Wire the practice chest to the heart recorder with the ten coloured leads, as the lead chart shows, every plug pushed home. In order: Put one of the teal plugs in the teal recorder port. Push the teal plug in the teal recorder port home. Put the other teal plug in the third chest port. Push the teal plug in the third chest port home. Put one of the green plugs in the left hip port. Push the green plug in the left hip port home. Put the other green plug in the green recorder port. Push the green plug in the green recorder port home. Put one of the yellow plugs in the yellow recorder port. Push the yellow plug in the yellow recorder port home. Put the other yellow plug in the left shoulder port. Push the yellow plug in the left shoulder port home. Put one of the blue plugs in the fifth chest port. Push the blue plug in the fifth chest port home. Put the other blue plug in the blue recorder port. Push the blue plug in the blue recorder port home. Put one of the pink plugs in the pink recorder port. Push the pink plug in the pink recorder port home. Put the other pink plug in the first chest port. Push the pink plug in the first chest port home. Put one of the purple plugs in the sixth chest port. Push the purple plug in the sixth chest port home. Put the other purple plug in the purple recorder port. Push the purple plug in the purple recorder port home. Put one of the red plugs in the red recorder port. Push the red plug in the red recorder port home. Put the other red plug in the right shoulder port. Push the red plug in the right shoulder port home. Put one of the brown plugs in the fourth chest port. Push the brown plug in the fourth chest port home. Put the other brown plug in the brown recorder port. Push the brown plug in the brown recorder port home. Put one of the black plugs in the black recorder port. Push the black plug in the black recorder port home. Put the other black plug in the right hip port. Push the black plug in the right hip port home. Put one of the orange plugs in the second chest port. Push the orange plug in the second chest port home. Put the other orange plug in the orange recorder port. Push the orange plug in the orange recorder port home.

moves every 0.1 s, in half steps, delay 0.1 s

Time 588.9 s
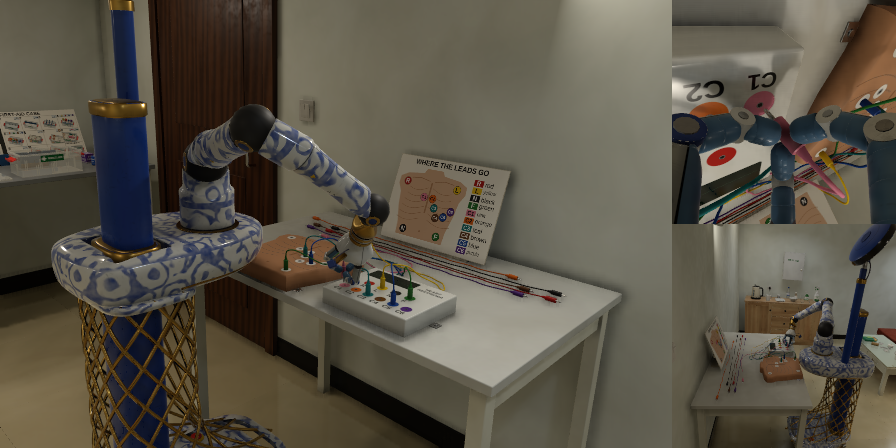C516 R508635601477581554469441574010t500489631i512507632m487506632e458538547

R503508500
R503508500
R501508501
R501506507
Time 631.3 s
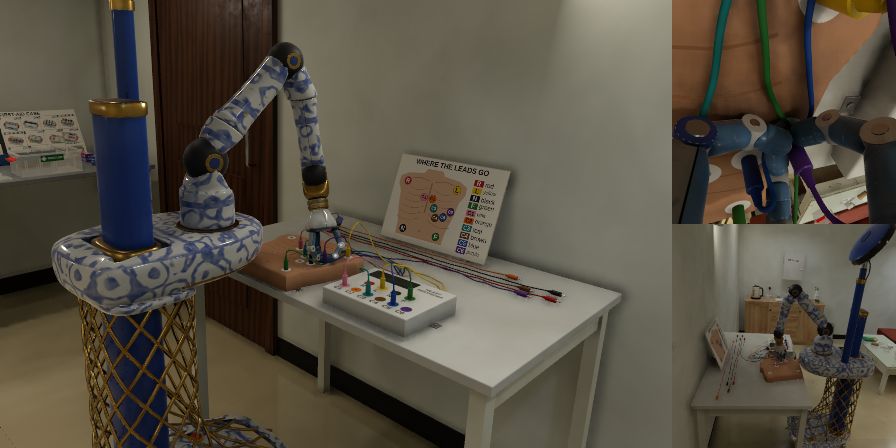C516 R494643640514593467537464414001t500497626i509509633m490500631e467506647

R497498491535500516500t500491505i503502500m497507501e529490393
R499498493531500514500i502502500m497507501e526496393
R499498493523500509500t500497501i502503500m497508501
R499498493514500506500t500498500i501503499
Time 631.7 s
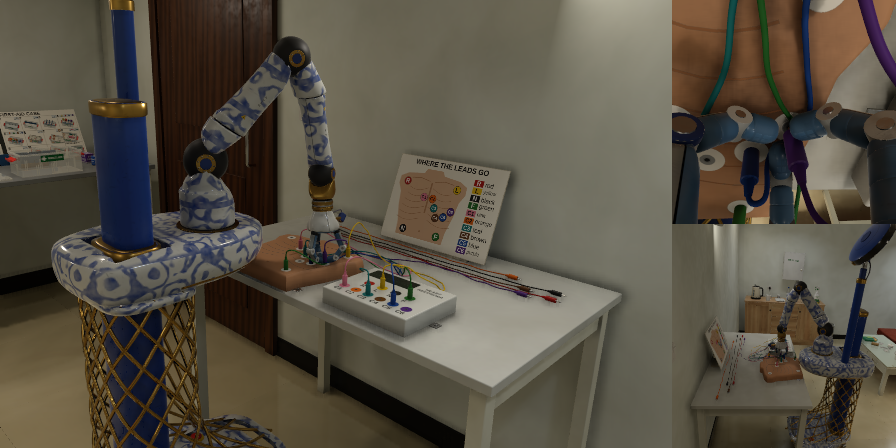C516 R493643640502600493539493408013t500486633i514506633m487506632e472503626

R497496491i500503499m500501500
R499496490t500504500m503497500
R504498493t500505500m504496500
R509500497t500505500m504496500
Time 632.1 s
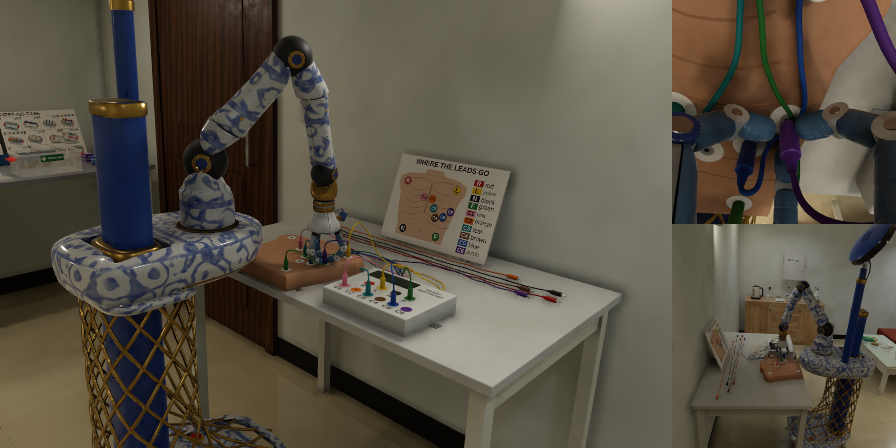C516 R493642638500600499539499408017t500485633i516509632m486510633e473503619

R507500499t500500499m504496500
R504502499t500499499i501500500m505497499
R503504497m505497499
R501506499m505497500
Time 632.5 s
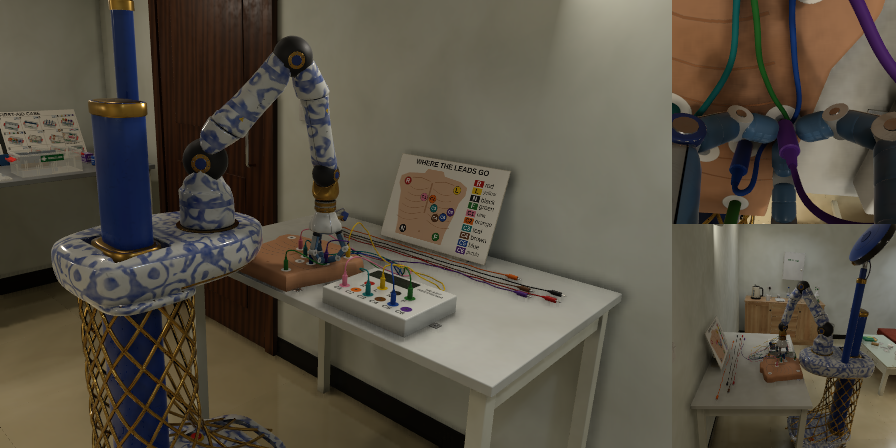C516 R494642638500600499539499408012t500487633i515509632m491505633e473503618

R501508499i500499500m501500500
R501510499t500508495i490494494m509495492
Rt500514491i482490487m516491484
R503504500t500518487i479488482m520489479
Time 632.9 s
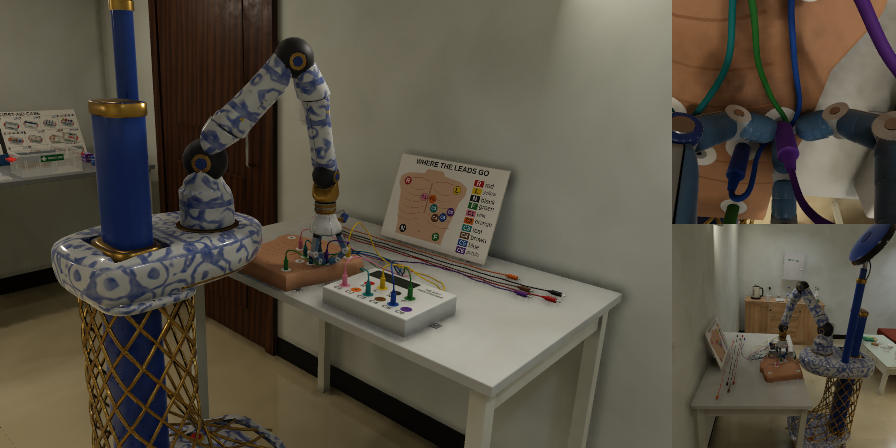C516 R494643638500600500539500408010t500486632i516509632m494504633e474504618

Rm519489481
Rt500516489i482489484m518489482
hold
hold
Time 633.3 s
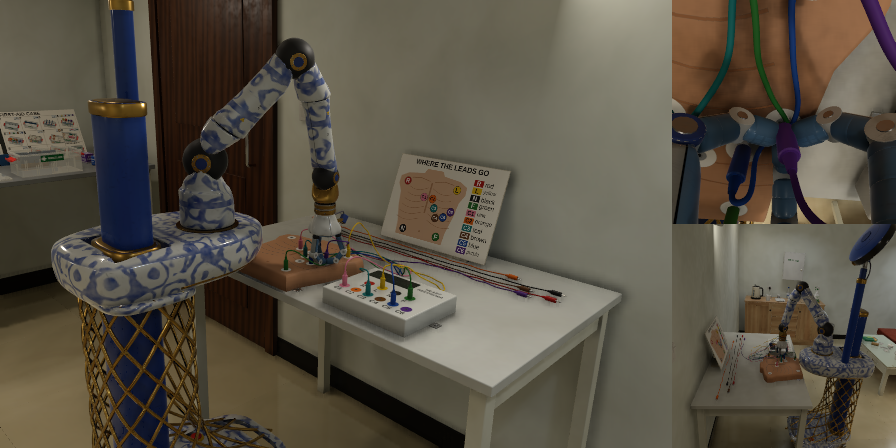C516 R494644638500600499539499408004t500488631i511507630m496503630e475504619

R503502503
hold
R503506503
R503508503
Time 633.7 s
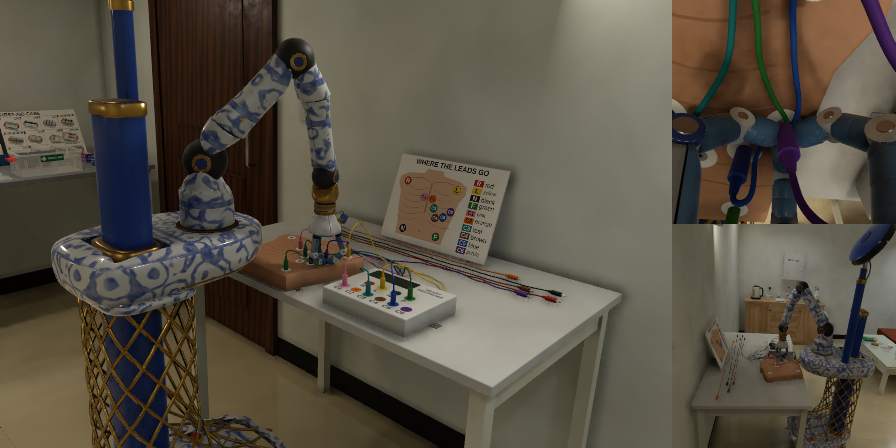C516 R494644638500600499539499408003t500489631i511508630m496502630e475504619

R503508503
hold
hold
hold
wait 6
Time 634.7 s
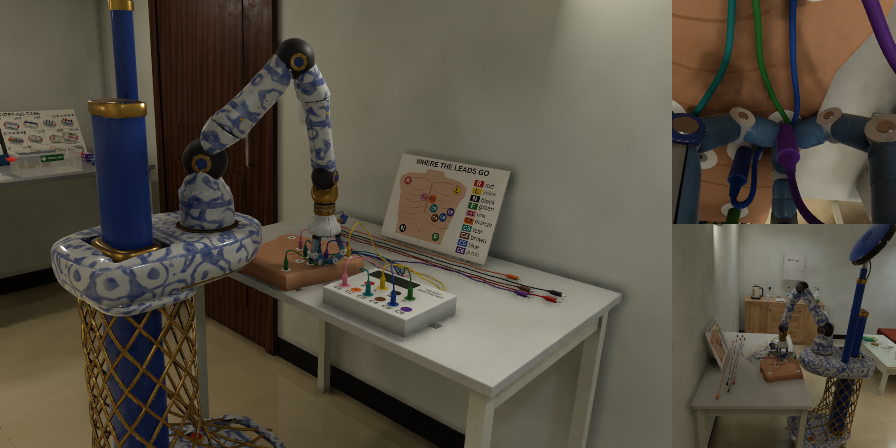C516 R494644638500600500539499408003t500489630i511508629m496502629e475504620

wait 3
R504504501
R504500501i483489486m518490484
R503500503t500510493i488491491m511493490
R503498503t500500499i498497499m498501499
Rt500492502i506501503m488507503
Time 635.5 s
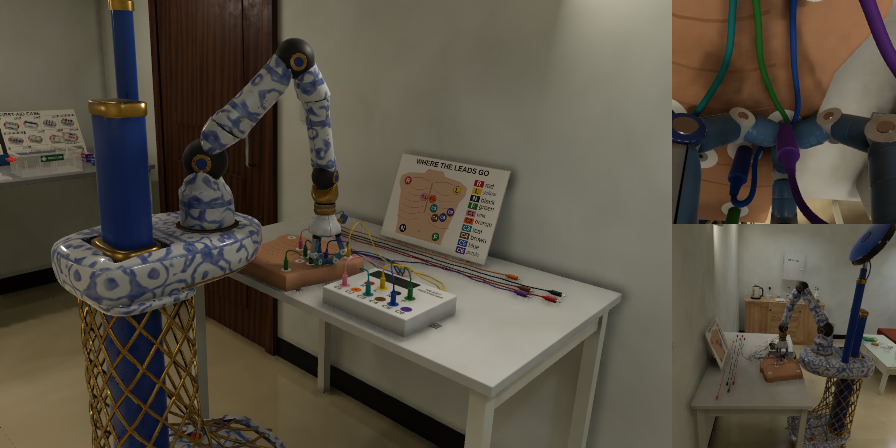C516 R494644638500600499539499408003t500489631i510508629m496502629e474504619

R503496503t500491502i507502503m486508503
Rt500492501i508502503m487508503
Rt500497501m493504502
Ri501501500m499501500
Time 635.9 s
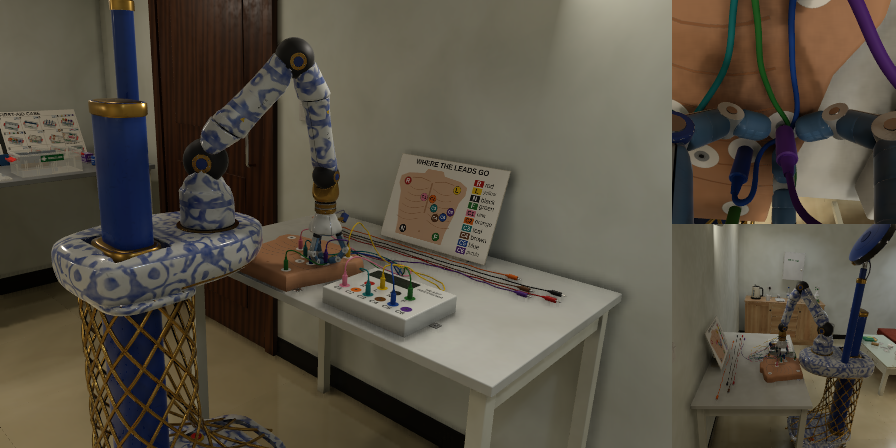C516 R494643639500600500539499408022t500480633i516509632m484509632e474504619

Rt500501500
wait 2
R501502499
R503506500
R507506501
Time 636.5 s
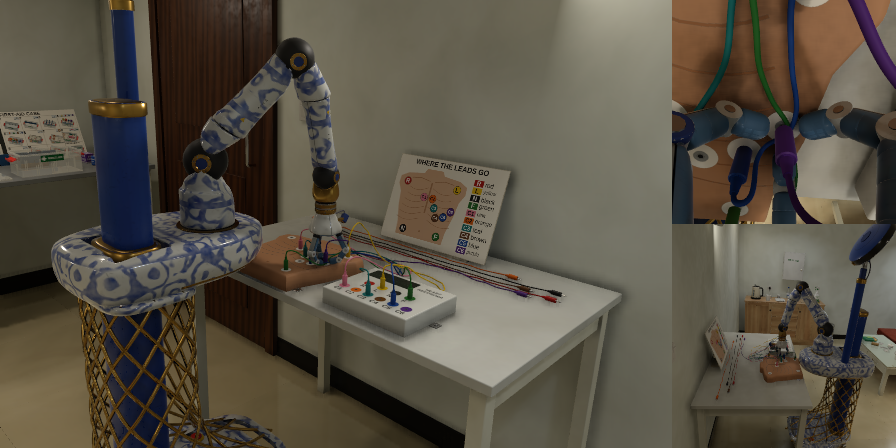C516 R494643638500600499539499408025t500480633i518510633m482510632e474504619

R511504500
R511502497
R513500496m501499500
R514500494500504500500
